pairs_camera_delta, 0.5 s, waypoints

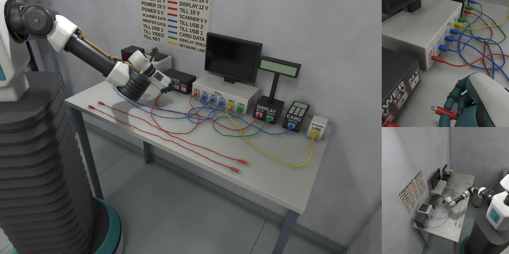R -122 -194 1355, 11 43 89, 86 41 -31, 0, tips 18 38 106, 19 59 107, 7 45 63, -10 43 56, -22 42 51. Base. Camera 695, 3 -81 -59

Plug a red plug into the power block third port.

position x=+21 y=-2 z=+40 rotation rx=-1.2 ry=+0.2 rz=+0.9 thumb thumb_x=+0 thumb_y=+7 thumb_z=-3 index index_x=+1 index_y=-6 index_z=-3 middle middle_x=+0 middle_y=+0 middle_z=+0 ring ring_x=+0 ring_y=+0 ring_z=+0 little little_x=+0 little_y=+0 little_z=+0 | base forward=+0 left=+0 turn_left=+0.0
